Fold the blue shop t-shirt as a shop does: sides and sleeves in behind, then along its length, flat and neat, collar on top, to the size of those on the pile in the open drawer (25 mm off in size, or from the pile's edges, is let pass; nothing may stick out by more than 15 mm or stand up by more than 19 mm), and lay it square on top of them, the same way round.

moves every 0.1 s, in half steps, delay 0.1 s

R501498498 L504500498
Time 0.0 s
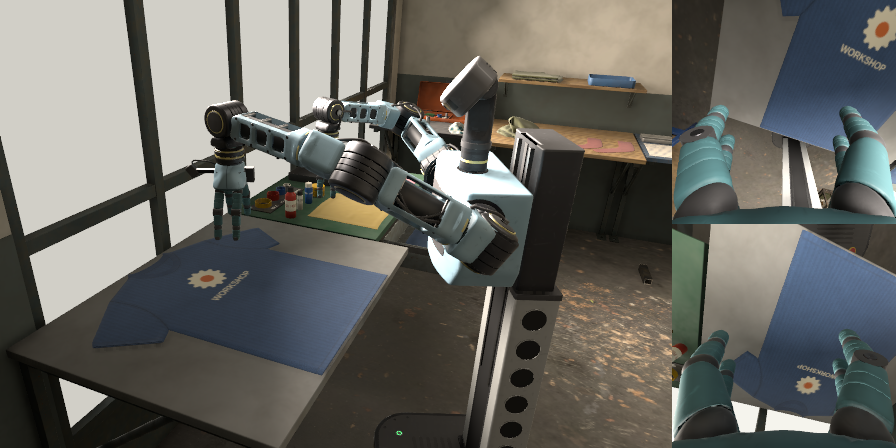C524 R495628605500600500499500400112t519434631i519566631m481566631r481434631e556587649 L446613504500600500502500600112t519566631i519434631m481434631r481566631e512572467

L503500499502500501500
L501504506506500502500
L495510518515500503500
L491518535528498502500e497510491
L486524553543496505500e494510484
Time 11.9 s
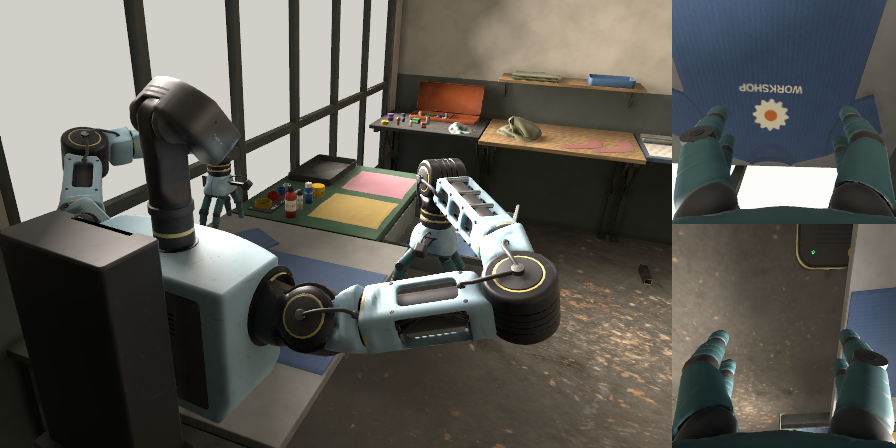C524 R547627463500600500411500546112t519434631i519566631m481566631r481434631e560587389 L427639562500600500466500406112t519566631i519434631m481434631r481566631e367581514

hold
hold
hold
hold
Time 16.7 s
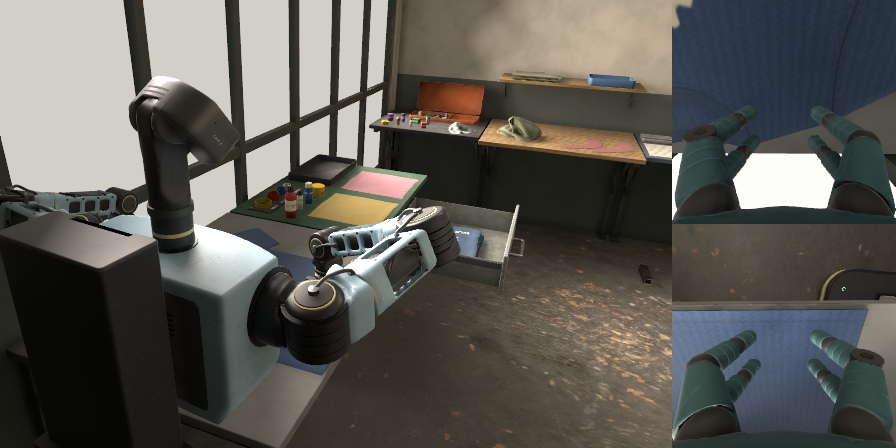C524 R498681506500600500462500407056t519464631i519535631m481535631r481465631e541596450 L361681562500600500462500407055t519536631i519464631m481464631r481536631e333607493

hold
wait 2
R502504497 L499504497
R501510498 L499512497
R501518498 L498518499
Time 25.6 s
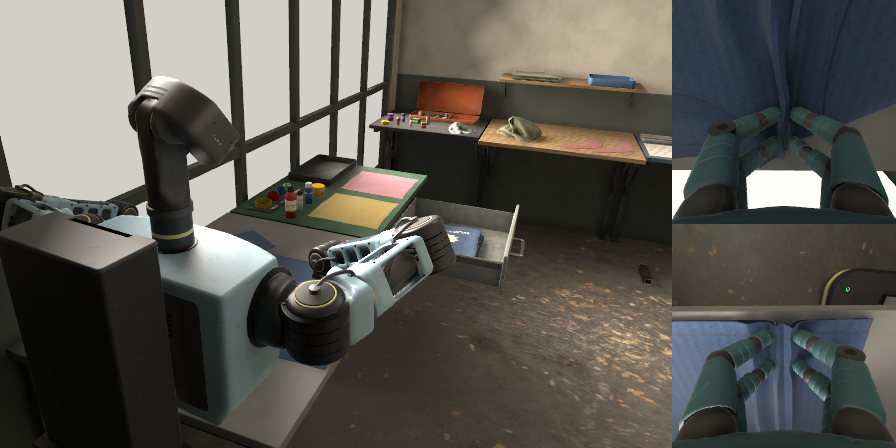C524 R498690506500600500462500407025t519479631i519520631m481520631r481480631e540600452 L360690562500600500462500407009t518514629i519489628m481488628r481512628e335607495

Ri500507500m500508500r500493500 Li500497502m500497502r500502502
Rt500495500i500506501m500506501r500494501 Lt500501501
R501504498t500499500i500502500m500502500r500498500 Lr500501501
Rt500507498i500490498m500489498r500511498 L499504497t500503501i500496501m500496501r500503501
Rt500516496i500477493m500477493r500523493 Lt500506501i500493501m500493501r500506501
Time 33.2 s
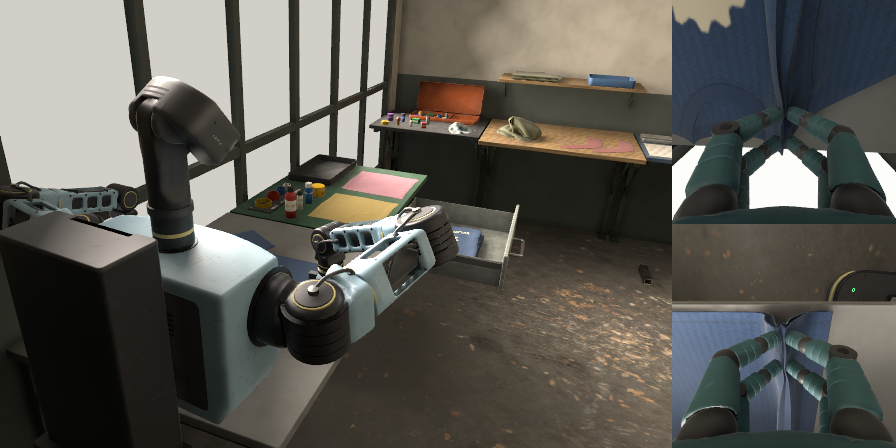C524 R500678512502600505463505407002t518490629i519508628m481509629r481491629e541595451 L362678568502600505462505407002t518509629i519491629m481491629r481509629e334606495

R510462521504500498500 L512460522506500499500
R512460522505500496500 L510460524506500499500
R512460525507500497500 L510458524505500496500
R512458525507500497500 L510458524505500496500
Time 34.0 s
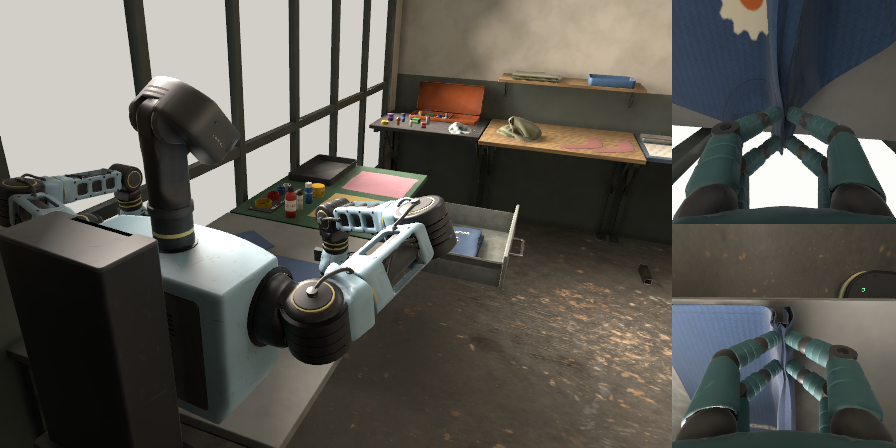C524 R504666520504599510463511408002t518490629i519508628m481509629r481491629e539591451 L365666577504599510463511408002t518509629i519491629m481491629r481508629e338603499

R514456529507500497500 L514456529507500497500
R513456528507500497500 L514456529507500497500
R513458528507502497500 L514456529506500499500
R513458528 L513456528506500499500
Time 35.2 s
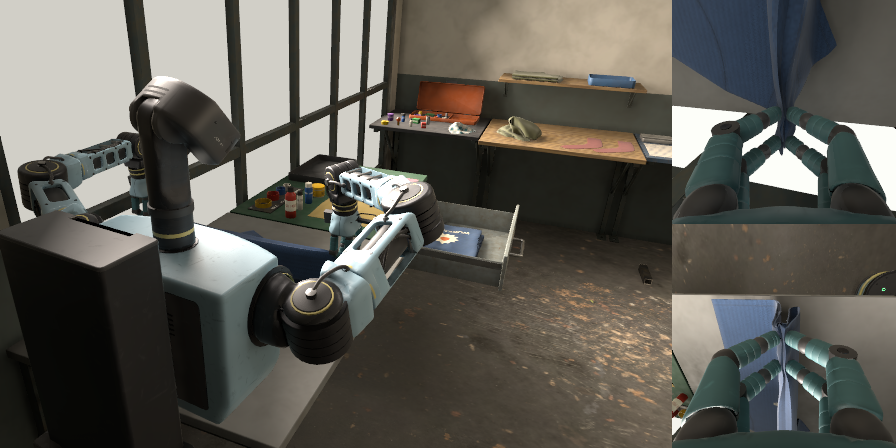C524 R510647536508598518463519409002t518490629i519508628m481509629r481490629e534586454 L372647591508598518463519409002t518509629i519491629m481491629r481508629e347596507

R510464524506500499500i500467476 L512464525506500499500
R512464522507500497500 L510464524506500499500
R512466522 L512466522506500499500
R511468519 L510466521506500499500
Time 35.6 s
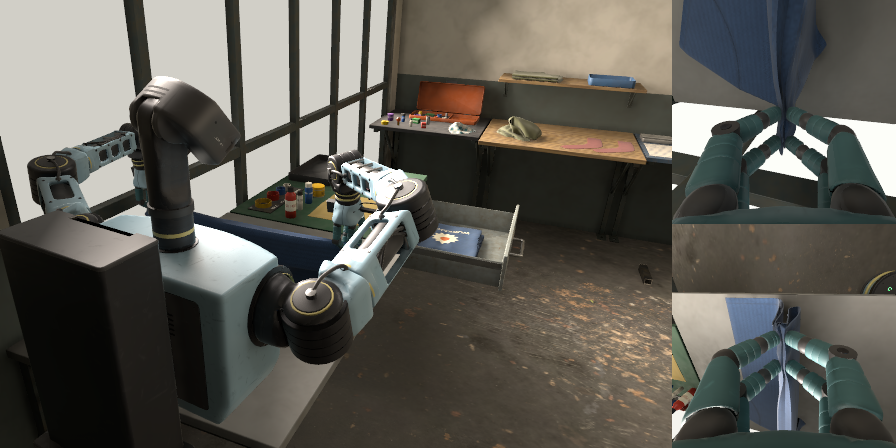C524 R511641540509598520464522410002t518490629i519508628m481509629r481490629e531585455 L373641596509598520464522409002t518509629i519491629m481491629r481508629e351594510

R511470519504500498500 L511468519506500499500
R509472518 L509470518
R508474517504500498500 L509472516504500498500
R509476516 L509474516
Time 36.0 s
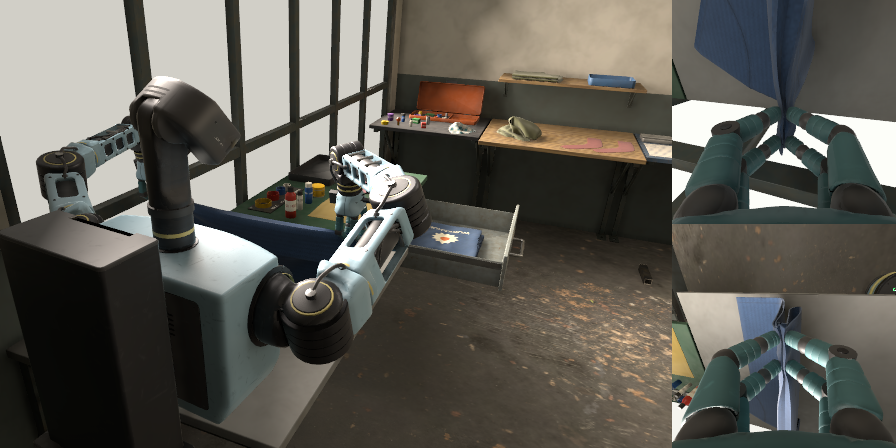C524 R513637543509597522464524410002t518490629i519508628m481509628r481490629e528585457 L375637599509597522464524410002t518509629i519491629m481491629r481508629e355593512

R508478513506500499500 L507476514504500498500
R507480512 L507478512
R507486507 L506484506
R503490502 L503490502
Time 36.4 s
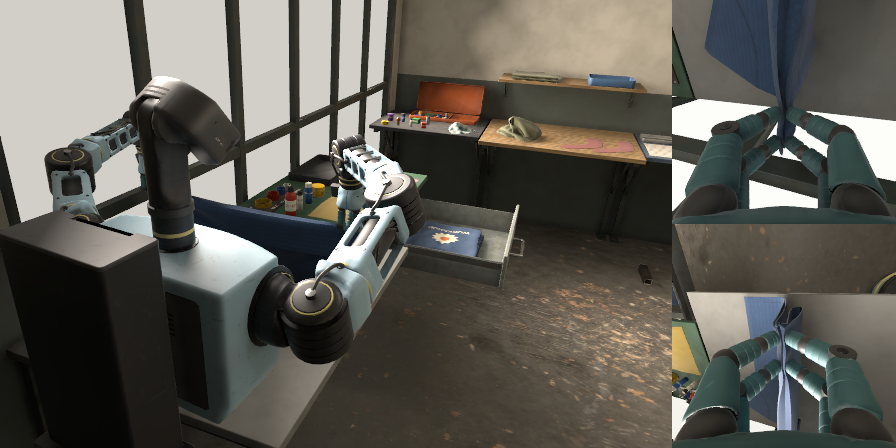C524 R514634546510597524464525410002t518490629i519508628m481509628r481490629e527584458 L376634602510597523464525410002t518509629i519491629m481490629r481508629e358592514

L503496499502500501500
hold
hold
hold
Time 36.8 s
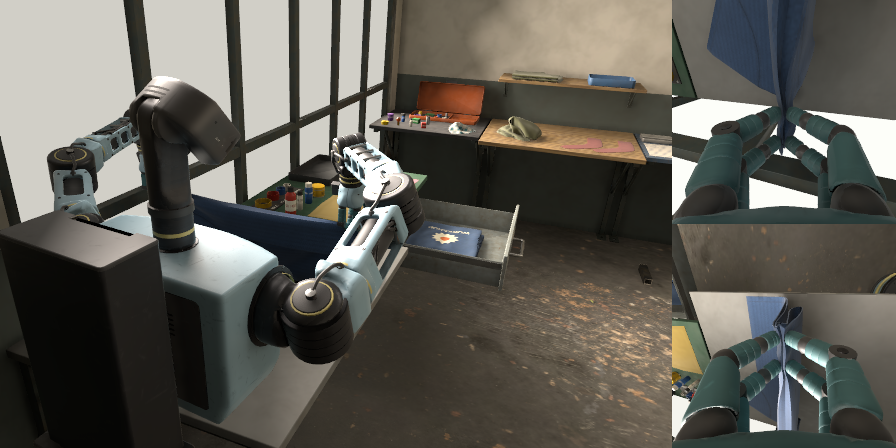C524 R514633546510597524464526410002t518490629i519508628m481509628r481490629e526584458 L376634602510597524464526410002t518509629i519491629m481490629r481508629e359591514

hold
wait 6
R502506494 L498502492
R501512488 L498508489503500499500
R500518486503502499500 L496514485
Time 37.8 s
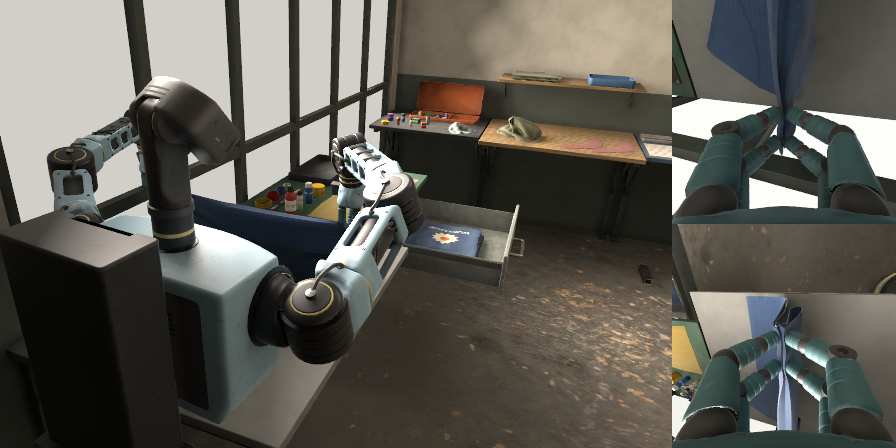C524 R514634546510597524464526410002t518490629i519508628m481509628r481490629e527584458 L376634602510597524464526410002t518509629i519491629m481490629r481508629e358592513

R498520482 L495518482
R496520481 L492518480503500499500
R496520478503500499500 L493518478
R495518475 L491516477504500498500
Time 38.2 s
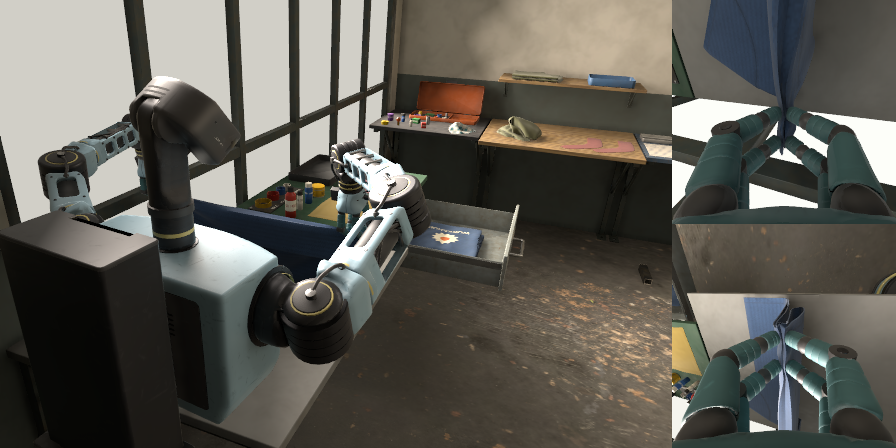C524 R513637544510596525463527411002t518490629i519508628m481509628r481490629e530584456 L375637600510596525464527411002t518509629i519491629m481490629r481508629e353593511

R493516471504500498500e517490485 L490516472
R491514467 L488514468504500498500
R487512462504500498500 L487512462
R486512459504500498500r500536473 L486510459504502498500
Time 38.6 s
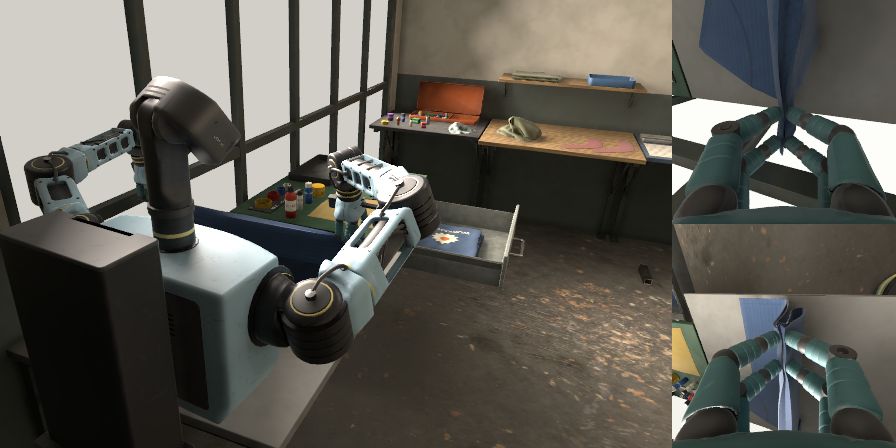C524 R512640540511596527464529411002t518490629i519508628m481509628r481490629e533582453 L373640596511596527464529411002t518509629i519491629m481490629r481508629e346596507

R483512457504500498500 L486510457504502498500
R484512456506500499500 L486510457504500498500
R484514456 L484512456506500499500
R484516456503500499500 L484514456504500498500
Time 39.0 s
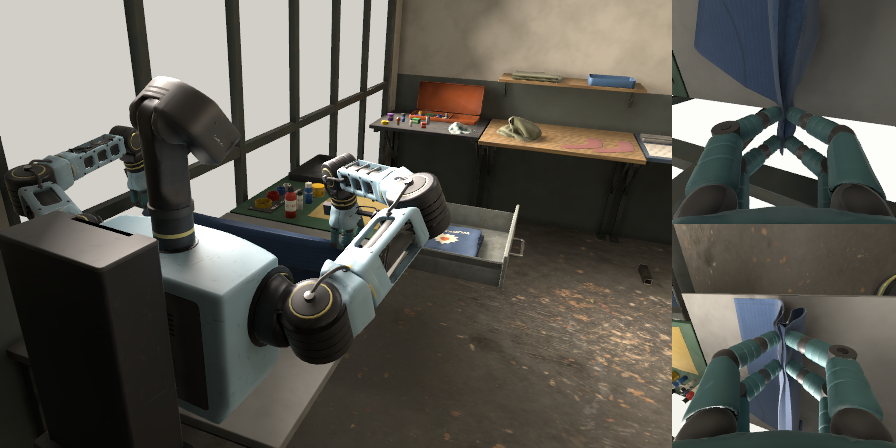C524 R510642534513595529464532412002t518490629i519508628m481509628r481490629e537581449 L371642590512595529464531412002t518509628i519491629m481490630r481508629e340599501

R486518457503500499500 L484518456504500498500
R485522458503500499500 L485522458504500498500t500477486
R486524459504500498500 L486524459
R486528459 L485526461504500498500
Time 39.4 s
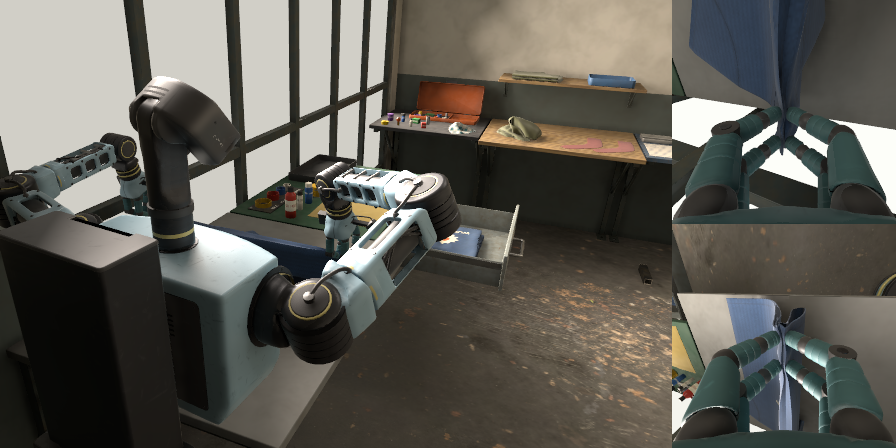C524 R507645528513594531464534413002t518490629i519508628m481509628r481490629e540580446 L368645584512594531465534413002t518509628i519491629m481490630r481508629e334603494

R486528459504500498500 L485528461
R487530462 L487528462504500498500
R487530462503500499500 L487530462
R487530462503500499500 L487530462
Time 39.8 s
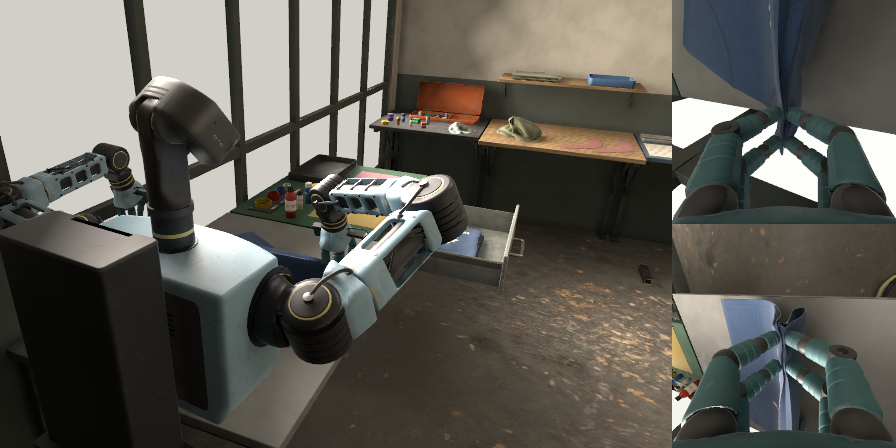C524 R505650522514593533465536414002t518490629i519508628m481509628r481490629e542580444 L366650578513593533465536413002t518509628i519491629m481490630r481508629e330607488

R489530463503500499500 L489528463503500499500
R487530465504500498500 L487528465504500498500
R487528465 L487526465
R487526465504500501500 L487526465504500498500
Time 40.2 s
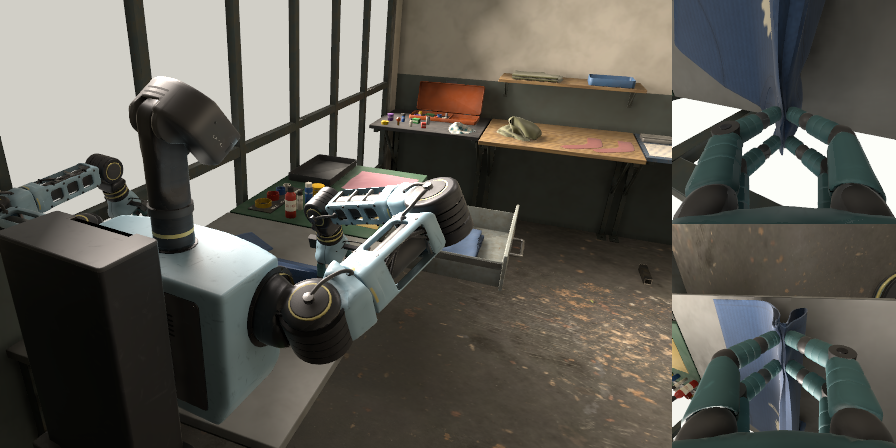C524 R503655517515593534465537414002t518490629i519508628m481509628r481490629e543581443 L364655573514593535465537414002t518509628i519491629m481490630r481508629e327610482

R489526466504500501500e502498497 L488524468
R490524469 L490522469504502498500e489522463
R489524471504500498500 L491522470504502498500i500536473
R490522472 L490522472
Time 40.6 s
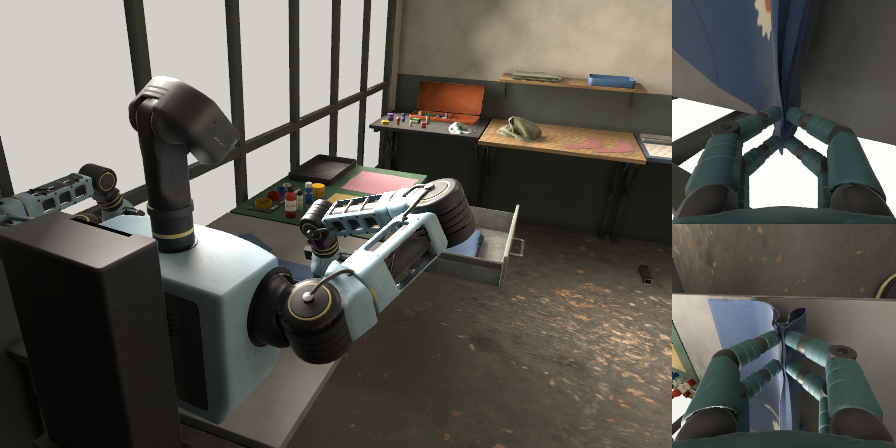C524 R501659512515592536465539415002t518490629i519508628m481508628r481490629e544581442 L362659568515592536465539415002t518509628i519491629m481490630r481508629e325614476

R492520473504500498500 L492520473503500499500
R492518476 L491518474503500499500
R494518477503500499500 L494516477504500498500
R493516478503500499500 L492514480
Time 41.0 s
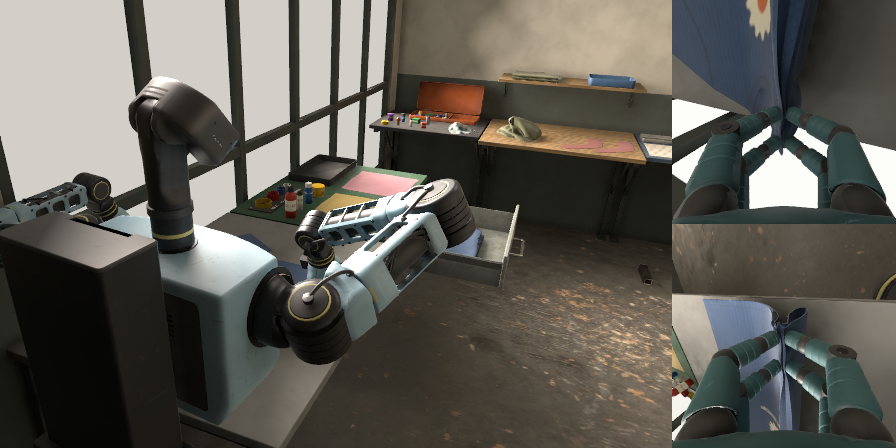C524 R499662508516591538465541416002t518489629i519508628m481508628r481490629e544581442 L360662565515591538465541416002t518509628i519491629m481490630r481508629e324616472

R493514481 L493512481503500499500
L495508487
R498504492
hold
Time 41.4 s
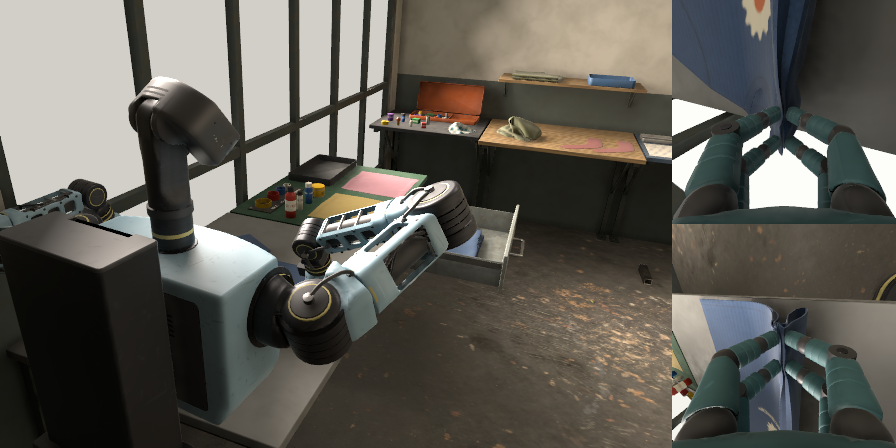C524 R498664506516591539465542416002t518489629i519508628m481508628r481490629e544582442 L359664562516591539466542416002t518509628i519491629m481490630r481508629e324617469

hold
hold
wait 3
R500502490503500499500 L498500492501500498500
R497506483503498499500 L497504486
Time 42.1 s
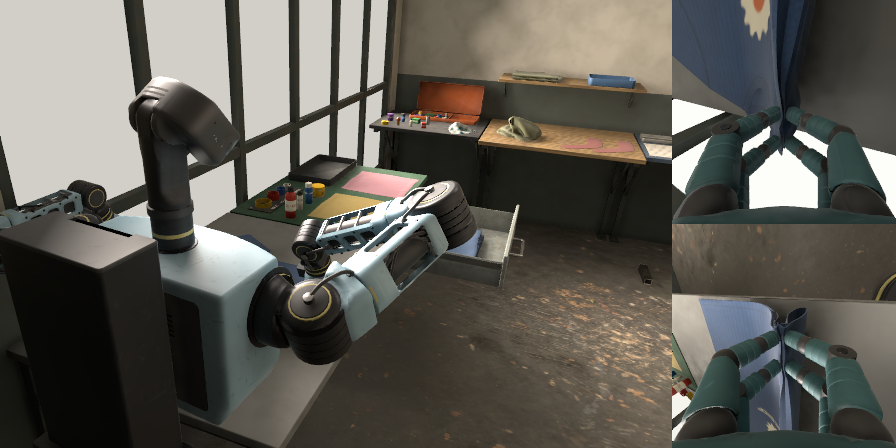C524 R498665506516591539465542416002t518489629i519508628m481508628r481490629e544582442 L359665562516591539466542416002t518509628i519491629m481490630r481508629e324617469

R494510477504498498500 L493508478
R494510474 L492510476503500499500
R490514472503500499500 L490512472504500498500e498514467
R490514469503500499500 L490514469e499518463
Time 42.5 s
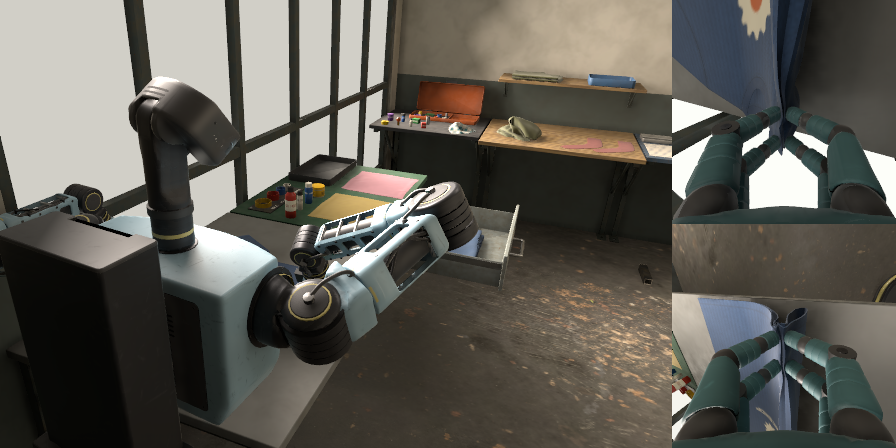C524 R497666502516590540466544416002t518489629i519508628m481508628r481490629e545582442 L358666559517590540466543416002t518509628i519491629m481490630r481508629e323618465

R489518466503500499500 L488516468504500498500e500518461
R489520466504500498500 L487518465e499514458
R487522465 L487522465503500499500e501514460
R487526465504500498500 L487524465503500499500
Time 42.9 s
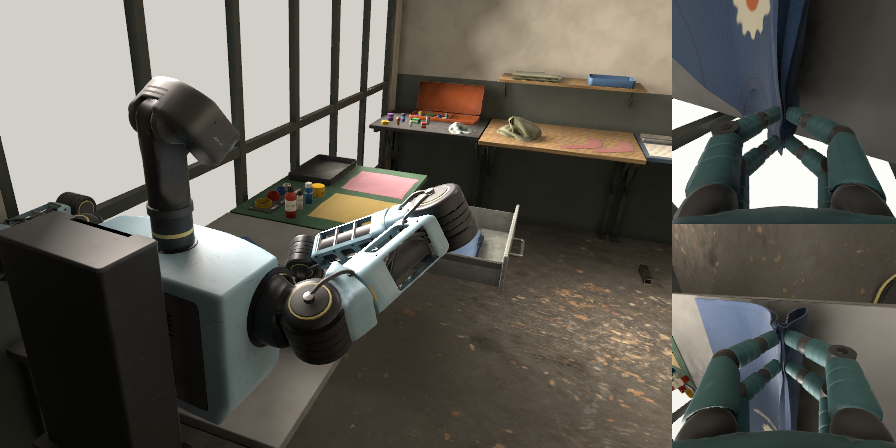C524 R495670497517589542467545417002t518489629i519507628m481508628r481490629e544583443 L356670554517589542466545417002t518509628i519491629m481490630r481508629e323621458

R487528465 L487528465504500498500
R487532465503500499500m500466475 L487530465504500498500
R489532466504500501500 L489532466504500498500
R487534465e492518516 L489532466
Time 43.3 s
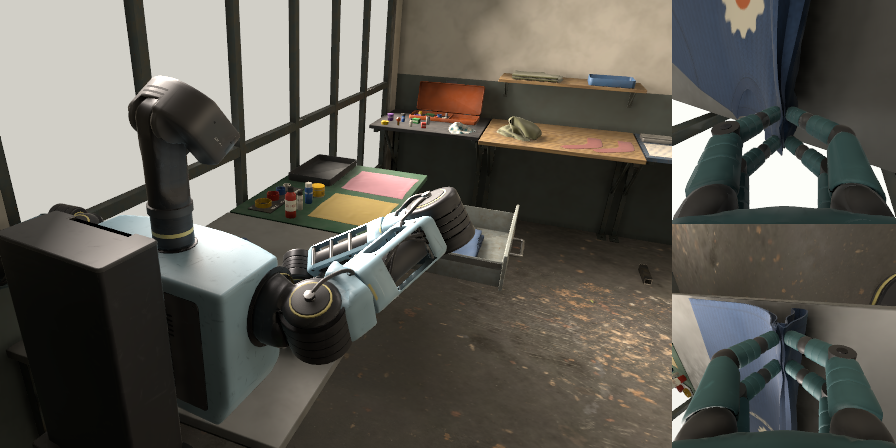C524 R493674492518588543467547418002t518489629i519507628m481508628r481490629e544586445 L354674549518588543467547418002t518509628i519491629m481490630r481508628e323622451

R489534466504500498500 L489532466503500499500
R488534468504500498500 L489532466503500499500
R488532468 L488532468503500499500
R488530468503500499500 L488530468503500499500
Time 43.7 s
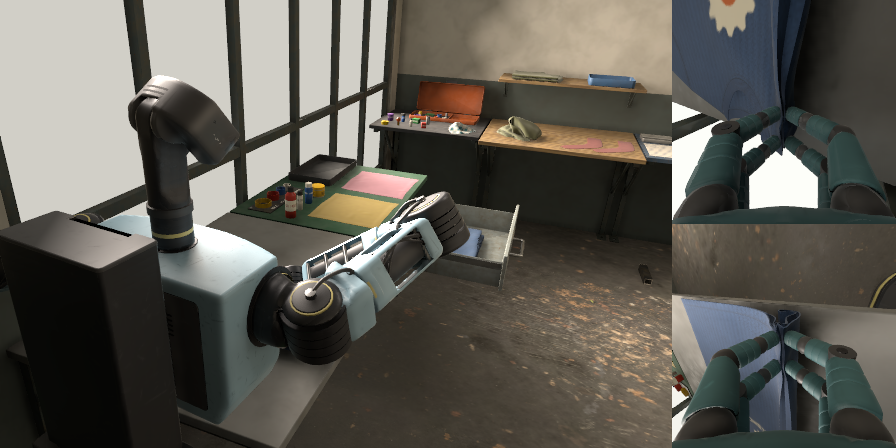C524 R491680488518587545467549419002t518489629i519507628m481508628r481490629e542589448 L352680544518588545467548419002t518509628i519491629m481490630r481508628e324623445

R490528469 L490526469503500499500e501488469
R490526472503500499500 L490524472e500484476
R491524474 L492522473503500499500e499480480
R492520476 L492520476e500482483
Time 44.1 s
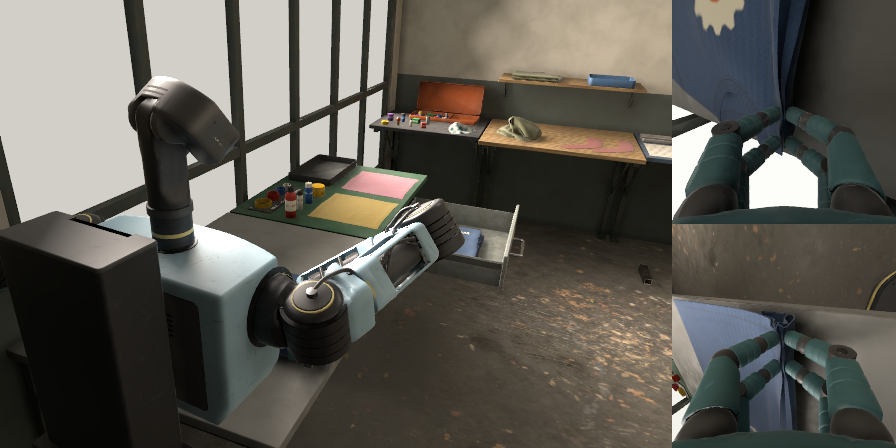C524 R489684483519587546467550420002t518489629i519507628m481508628r481490629e541593450 L350684540519587546467549419002t518509628i519491629m481490630r481508628e324621441

R493518478 L493518478e499482487
R495516479 L493514481e498482492
R496512485 L496510485e497482493
hold
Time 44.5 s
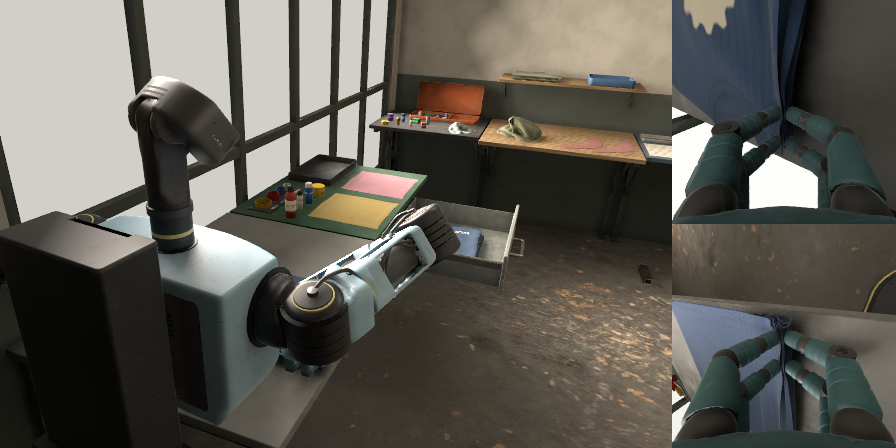C524 R488687481519587546468550420002t518489629i519507628m481508628r481490629e540596451 L349687537519587546467550420002t518509628i519491629m481490630r481508628e324618439

hold
hold
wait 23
R499498497t500524486i500469477m500467476r500536474 Lt500478487i500535474m500536474r500467476
Rt500515492i500480488m500478487r500524485 Lt500487493i500524485m500524485r500478487e496486502
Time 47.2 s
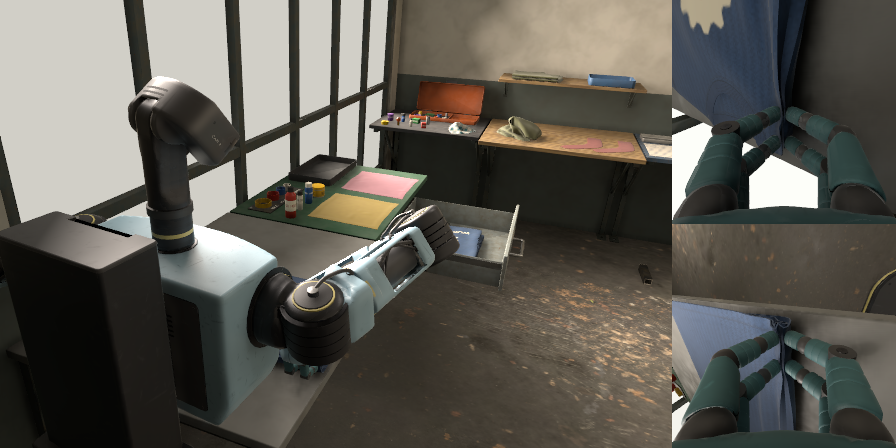C524 R488687480519587546467550420002t518489629i519507628m481508628r481490630e540596451 L349687536519587546467550420002t518509628i519491629m481490630r481508628e324618439

R497496498t500500499i500500499m500499499r500504497 L499496497t500502501i500503498m500504498r500499499
Rt500491502i500512503m500511503r500491501 Lt500511502i500490501m500491501r500511502e496480507
R499496497t500487502i500517503m500516503r500486501 L499494497t500515503i500485502m500486502r500517503
R501496496497500501500i500516503m500515503r500487502 L501494496497500501500i500487502r500514502
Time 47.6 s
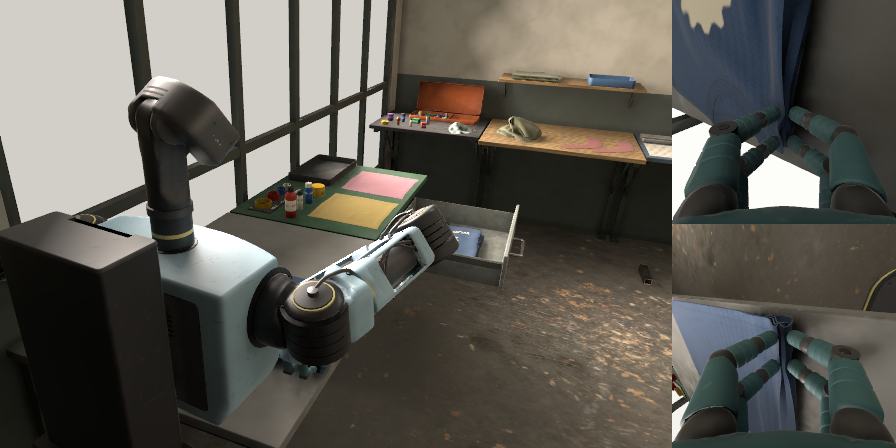C524 R487687480519587546468550420019t518481631i519516630m481517630r481483630e540596452 L349687536519587546467550420018t518518630i519484630m481484631r481516630e323615440

R501496496496500502500t500492500i500511501m500511501r500490501 L501494496496500502500t500509501i500489501m500489501r500511501
R501496496496500502500t500495500 L501496496494500501500i500494500m500494500
R499496497496500502500t500495500i500504500m500505500r500495500 L501496496493500503500t500505500i500494500m500494500r500505500
R501496496493500503500t500495500i500505500m500505500r500494500 L501496496t500504500i500495500m500495500r500505500
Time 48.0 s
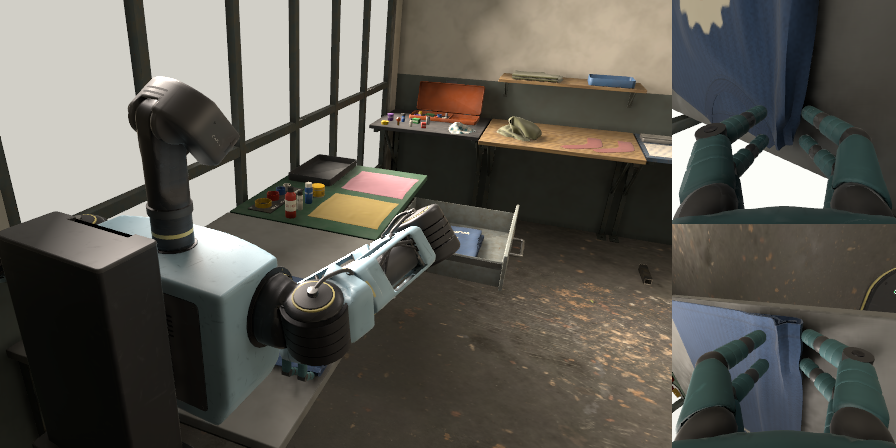C524 R487686480518588544467548419038t518473631i519527631m481527632r481473631e541595451 L349686536518588544467547418038t518527631i519473631m481473632r481527631e323614441

R501496496493500503500t500495500i500505500m500505500 L501494496495500504500t500505500i500495500m500495500r500505500
R501496496493500503500t500495500i500506500m500505500r500495500 L499494494493500503500t500505500i500495500m500495500r500505500
R499494494493500503500t500496500i500505500m500505500r500495500 L499494494492500504500t500505500i500494500m500494500r500505500
R498492496492500504500t500496500i500505500m500504500r500495500 L499492494491500503500t500504500i500495500r500505500
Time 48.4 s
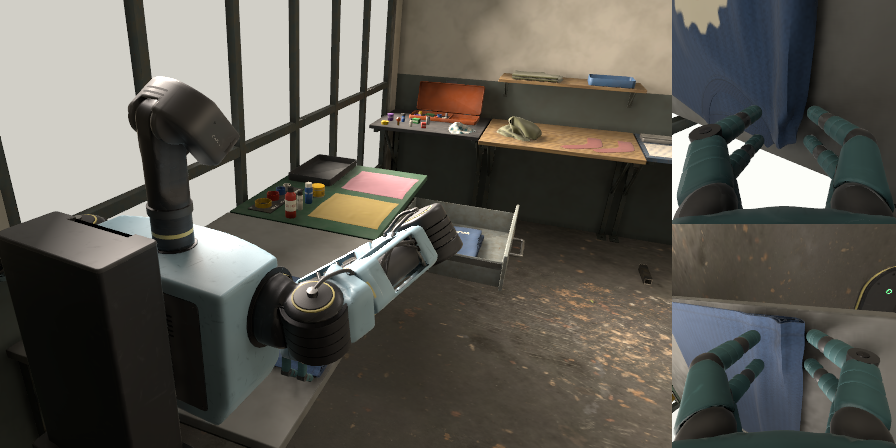C524 R487686479517590541466544417050t518467631i519533631m481533632r481467631e541594450 L349686535517590541466544417050t518533631i519468631m481467632r481532631e323613442

R497490493489500505500i500503500 L499490494489500505500
R499488494489500505500e507482490 L499488494489500505500
R498484492488500504500e507478490 L498482492489500505500
R500478493488500504500e502476489 L500476493488500504500
